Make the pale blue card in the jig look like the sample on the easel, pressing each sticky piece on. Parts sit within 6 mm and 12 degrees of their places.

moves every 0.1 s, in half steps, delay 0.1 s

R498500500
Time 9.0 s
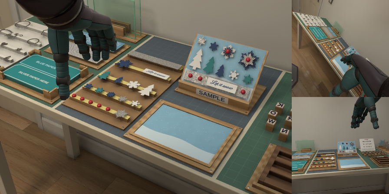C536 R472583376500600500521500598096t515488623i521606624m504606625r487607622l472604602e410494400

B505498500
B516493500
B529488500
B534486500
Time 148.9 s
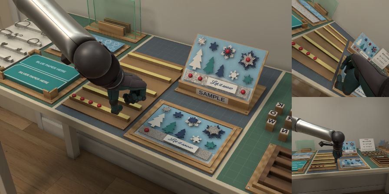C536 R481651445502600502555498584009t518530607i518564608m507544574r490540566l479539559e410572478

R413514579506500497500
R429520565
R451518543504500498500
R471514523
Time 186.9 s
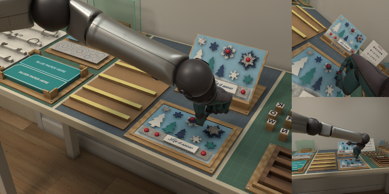C536 R538657434503600505555494584001t517534607i518556608m506545563r490543556l478542551e448584444

hold
Rt501505497i501495497
Rt501503498i501497498m500500501r500500501l501499501
Rm500500502r500499502
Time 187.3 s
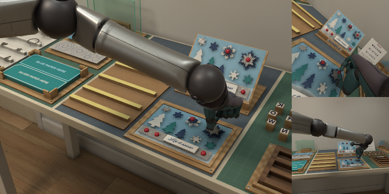C536 R542658432503600505555494584001t517534607i518556608m506545563r490543556l478542551e451586439

R498498498m500500503l501499502
Rr500499502
hold
R496498498
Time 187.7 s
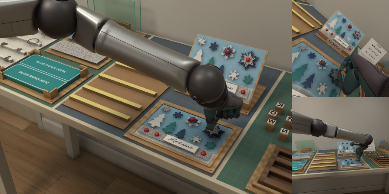C536 R542658432504600505555494584001t518534606i519556608m506545566r490541559l479541553e451586439

hold
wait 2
R498512500
R498526500
R498532500
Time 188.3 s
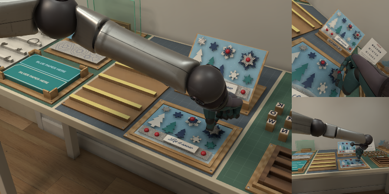C536 R542659432504600505555494584001t518534606i519556608m506545566r490541559l479541553e451586439

R498526498
R498516498
Rt500502499i500497499
Rt500501500i500499500
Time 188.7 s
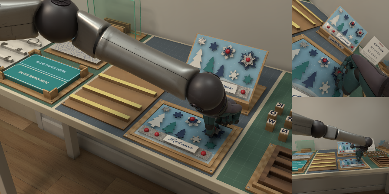C536 R542663432504600505555494584001t518534606i519556608m506545566r490541559l479541553e451588438

Rt500499500i500501500
Rt500496501i500504500
Rt500494502i500506500
Rt500497501i499506500m500499504r500500502l500499502
